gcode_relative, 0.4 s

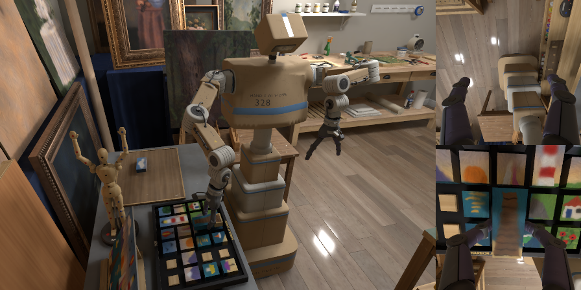R 447 -412 813, 0 -19 -98, -100 0 0, 46, tips 0 -31 146, 0 31 146. L 396 105 1023, 0 0 -100, 0 -100 0, 126, tips 0 75 146, 0 -74 147. Base. Camera 1248 -594 1648, -83 23 -50, 25 97 2

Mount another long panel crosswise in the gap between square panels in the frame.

T1 G91 G1 X6.9 Y2.9 Z-0.3 A0.0 B0.0 C0.0 S31.1
T2 G91 G1 X-0.4 Y-0.1 Z0.2
